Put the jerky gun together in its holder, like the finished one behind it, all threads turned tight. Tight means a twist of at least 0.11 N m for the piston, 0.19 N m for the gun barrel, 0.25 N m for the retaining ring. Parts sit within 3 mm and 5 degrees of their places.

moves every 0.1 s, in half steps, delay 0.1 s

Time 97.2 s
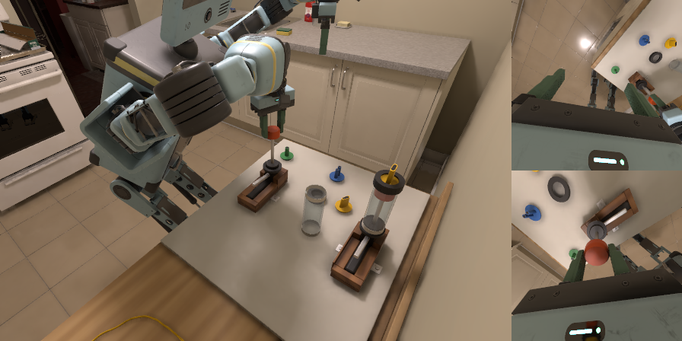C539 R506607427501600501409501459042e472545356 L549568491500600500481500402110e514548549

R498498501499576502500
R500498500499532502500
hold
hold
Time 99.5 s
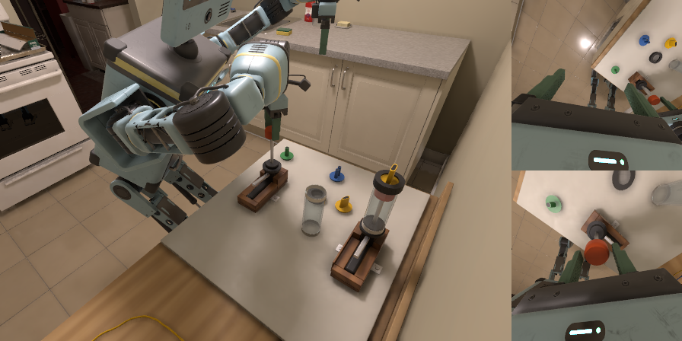C539 R506606427500600500538500407054e478557354 L549567491500600500481500402110e514548549

R500502500500388500500
R500502500500388500500
R500500500502388501500e508522500
R500500500502388501500
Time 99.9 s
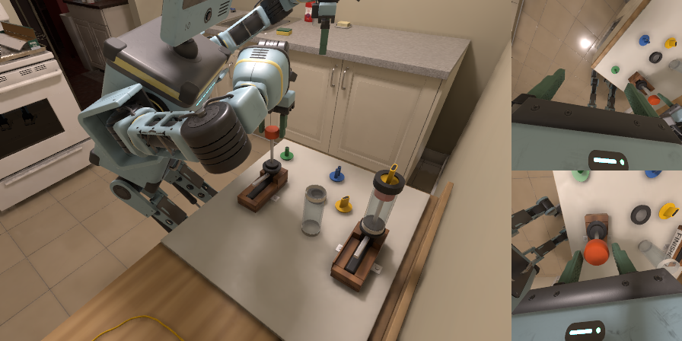C539 R506607427500600500594500466054e480562354 L549568491500600500481500402110e514548549

R500500500502386499500
R500500500500386500500
R500500500500388500500e507516502
R500500500500398500479
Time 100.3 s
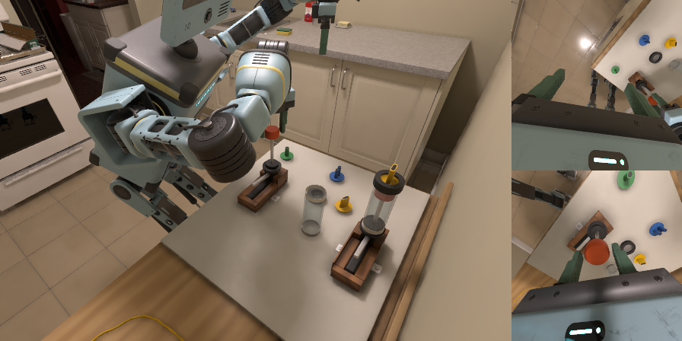C539 R506607427500600500588500547054e482567354 L549567491500600500481500402110e514548549

R500500500500472500500
R500500500500558500500
R500502500500602500500
R500500500498612501500e491474498
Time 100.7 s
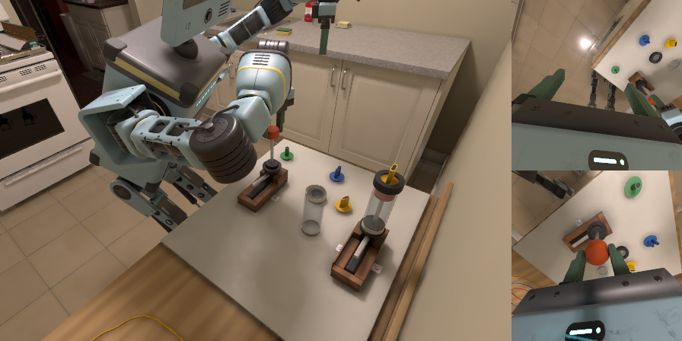C539 R506606427500600500588500547041e482568354 L549567491500600500481500402110e514548549

R500500500498614501500
R499500498498614501500
R499500498500612500500e487472500
R500500500498612501500
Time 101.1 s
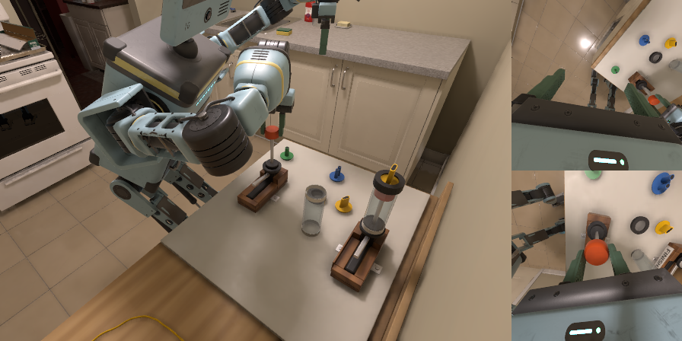C539 R506607427500600500594500467041e480563354 L549568491500600500481500402110e514548549

R500500500498614501500
R500500500498614501500
R500500500498612501500e488472501
R500500500498612501500
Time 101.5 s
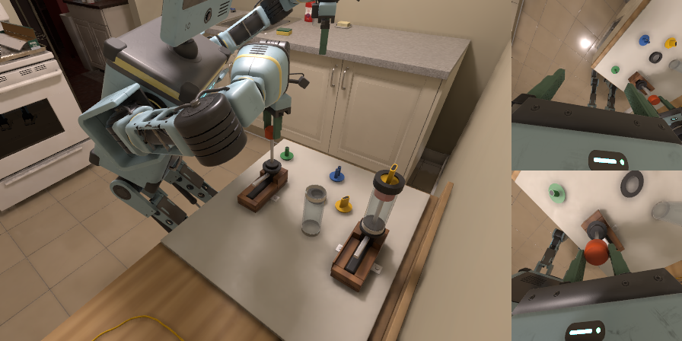C539 R506607427500600500538500408041e478558354 L549567491500600500481500402110e514548549

R500500500498612501500
R500500500498612501500e487470506
R500500500498614501500
R500500500498614501500
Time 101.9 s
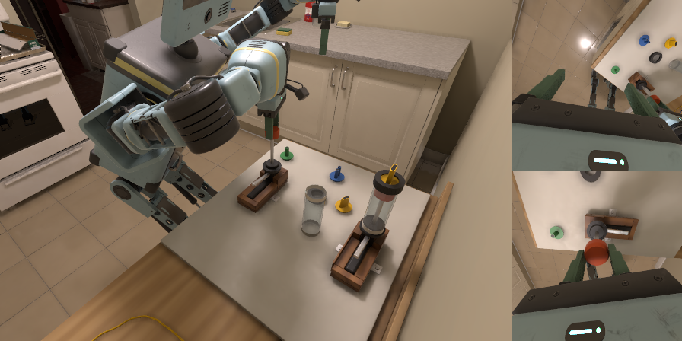C539 R506607427500600501458501409041e475552355 L549568491500600500481500402110e514548549

R500500500496612501500
R500500500497612503500e487466512
R499500498499612502500
R498500499499608502500
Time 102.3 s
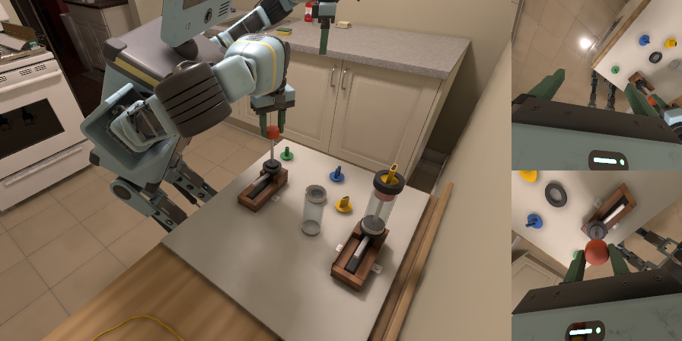C539 R506607427500600501408501461041e473546356 L549567491500600500481500402110e514548549

R498500501499570502500
R498500501499528502500
hold
hold
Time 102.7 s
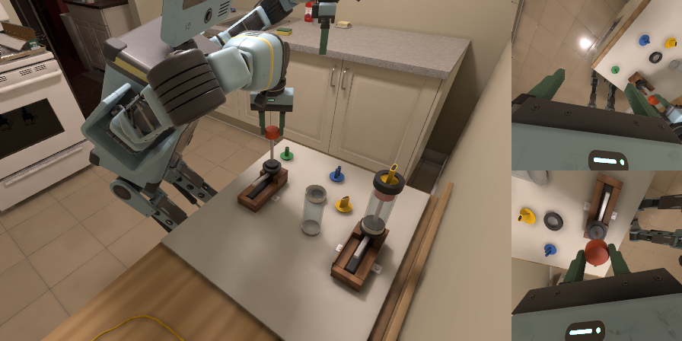C539 R506607427501600500401501513041e470541358 L549568491500600500481500402110e514548549

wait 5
R500502500499454502513
R500502500501406502500e521540488
R500502500501388502500
R501500498500388500500
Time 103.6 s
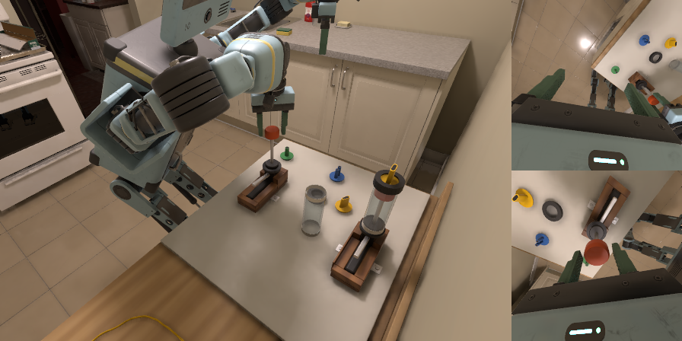C539 R506607427500600500402500479054e473545357 L549567491500600500481500402110e514548549

R500500500500388500500
R500500500502388499500
R500500500502388499500
R500500500500388500500
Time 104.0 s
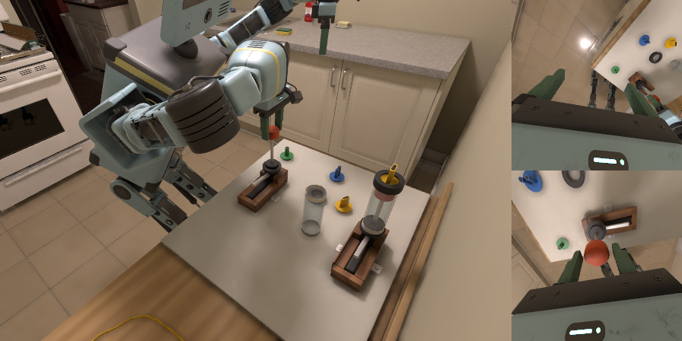C539 R506607427500600500449500414054e476553355 L549567491500600500481500402110e514548549

R500500500500390500500e510522497
R500500500500392500500e504508501
R500500500500390500500
R500500500502388501500
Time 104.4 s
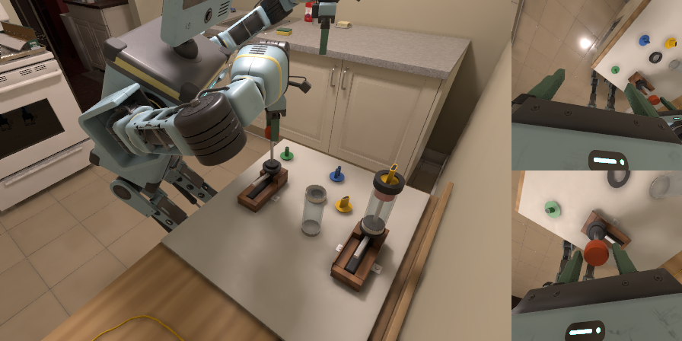C539 R506607427500600500528500404054e478558354 L549568491500600500481500402110e514548549

R500502500502388501500e508522498
R500502500502388499500
R500500500500388500500
R500500500500388500500
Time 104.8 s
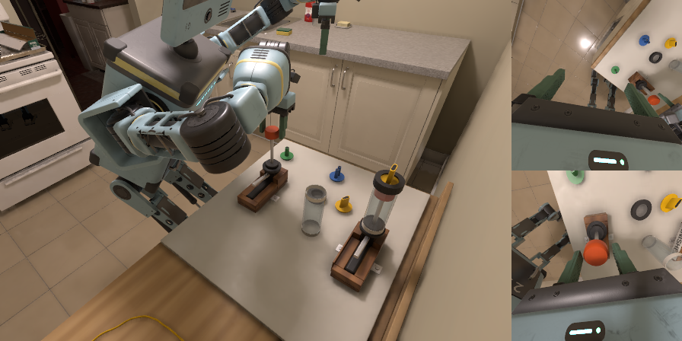C539 R506607427500600500590500456054e480562354 L549568491500600500481500402110e514548549

R500500500502388499500e509524502
R500500500502388499500
R500500500500388500500
R500502500500388500500e507518502
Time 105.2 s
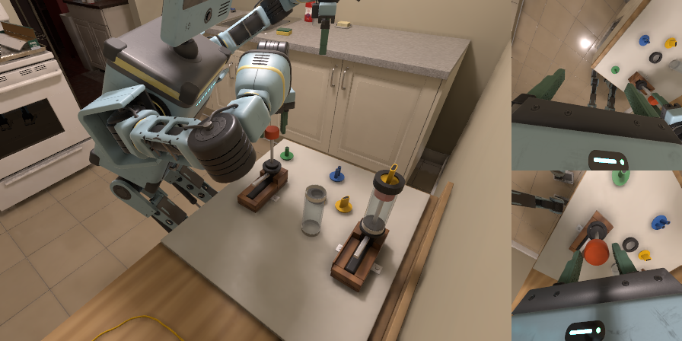C539 R506607427500600500596500527054e482568354 L549568491500600500481500402110e514548549

R500502500501386502500
R499500498501398502479e504514501
R500500500500472500500e493480498
R500500500499558498500
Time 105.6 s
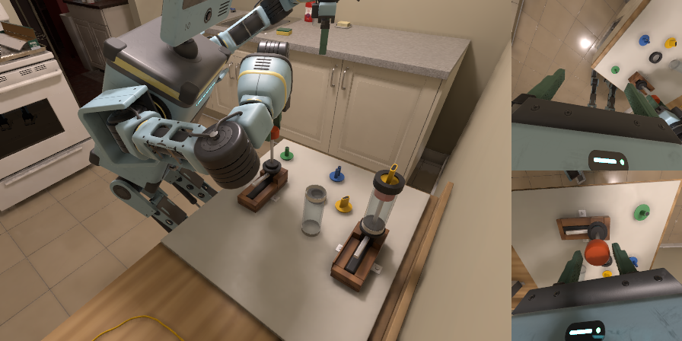C539 R506607427499600500537500593054e484572355 L549567491500600500481500402110e514548549

R498498501500602500500e486466494
R500498500500612500500
R500498500498614501500
R500498500498614501500
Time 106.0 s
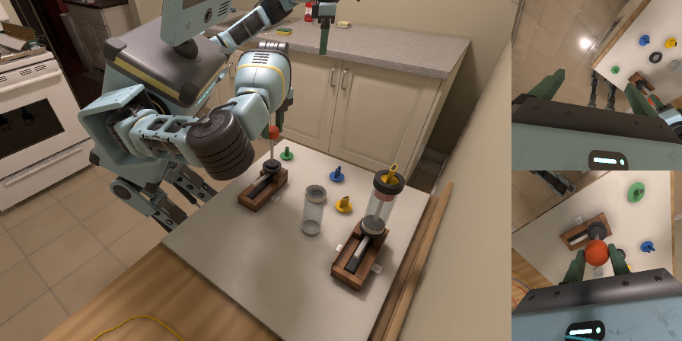C539 R506607427500600500583500556042e481565354 L549568491500600500481500402110e514548549

R499498498498612501500e489474499
R499498498498612501500
R500498500498610501500e488470501
R500498500498610501500
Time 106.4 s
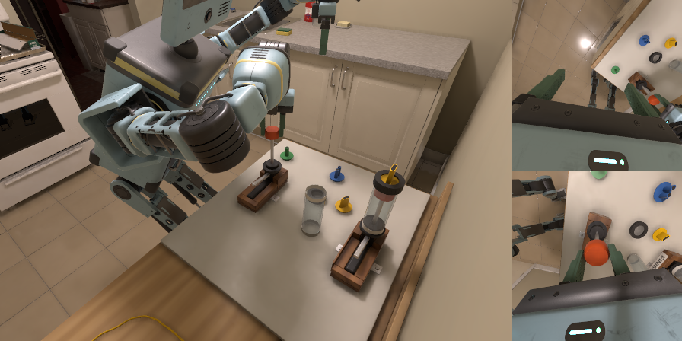C539 R506607427500600500597500477042e479561354 L549568491500600500481500402110e514548549

R500498500498610501500e494484502
R498498501498610501500
R498498501498612501500
R500498500498612501500
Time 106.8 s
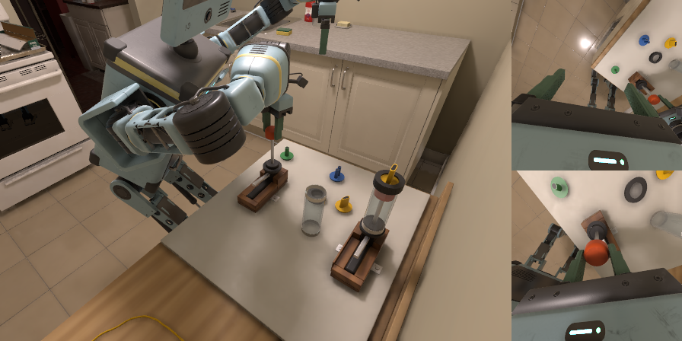C539 R506607427500600500550500413042e478556354 L549567491500600500481500402110e514548549

R500498500498612501500e487470504
R500498500498612501500
R500498500498612501500
R500498500498614501500e486466510
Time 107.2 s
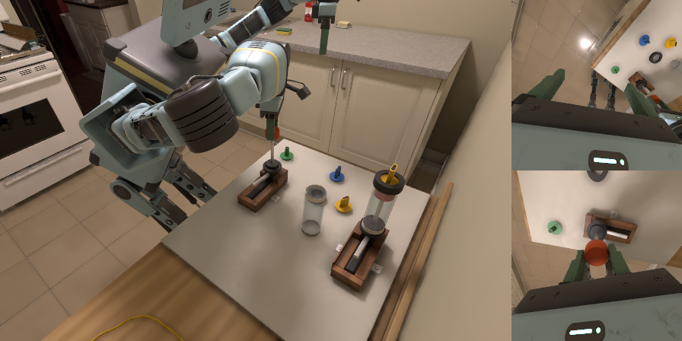C539 R506607427500600501469501405042e475551355 L549568491500600500481500402110e514548549

R498498501496614501500
R498498501496612501500
R498498499499612502500
R499498498499610502500e484466515
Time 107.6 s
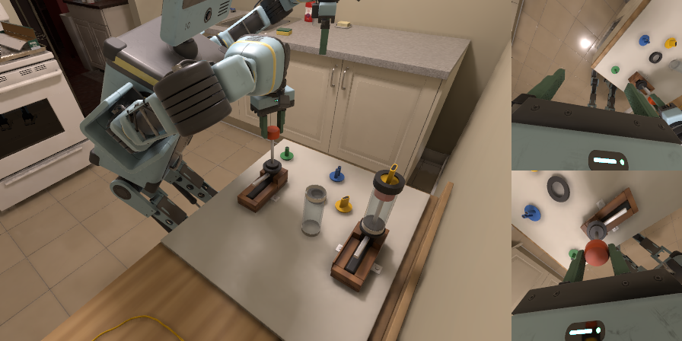C539 R506607427500600501413501450042e472544357 L549567491500600500481500402110e514548549

R498498501499574502500
R498498501499530502500
hold
hold
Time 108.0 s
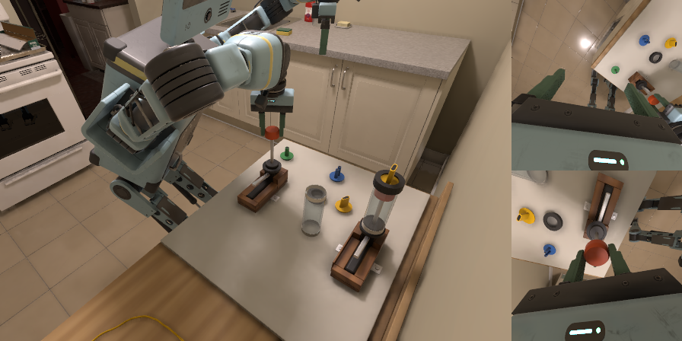C539 R506607427501600500401501512042e470540359 L549568491500600500481500402110e514548549

hold
hold
R498496501
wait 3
R498496501501456502512e516530489
R498498501500412500500
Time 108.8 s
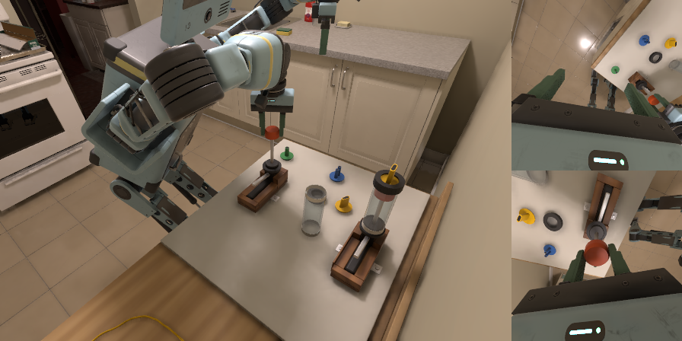C539 R506607427500600500401500512042e470540359 L549568491500600500481500402110e514548549

R499500498500394500500
R499500498501394502500
R500500500501394502500
R500502500500394500500
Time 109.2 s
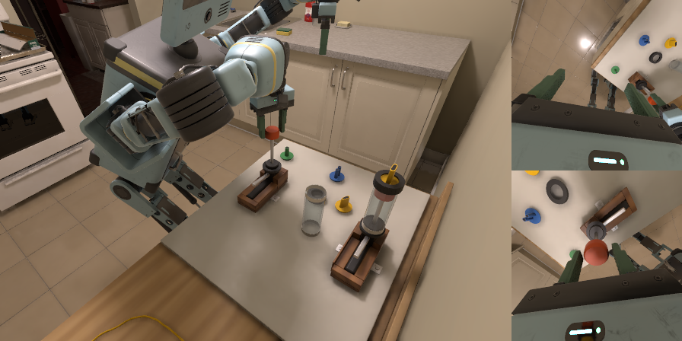C539 R506607427500600500417500444054e474548356 L549567491500600500481500402110e514548549

R500502500500392500500
R500500500502392499500e512526497
R502500499502394499500
R500500500500394500500
